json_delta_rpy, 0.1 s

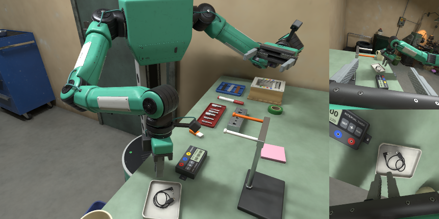R 720 -205 76, 10 -9 -99, 99 -12 11, 13. L 607 195 303, 41 -91 -7, -91 -41 10, 110. Camera 1112 -307 512, -82 26 -51, 32 95 -3

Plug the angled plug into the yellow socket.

{"right": {"position": {"x": 5.6, "y": 5.7, "z": -3.8}, "rotation": {"roll": -1.0, "pitch": 1.7, "yaw": 0.3}}, "left": {"position": {"x": 0.1, "y": 0.3, "z": -0.1}}}
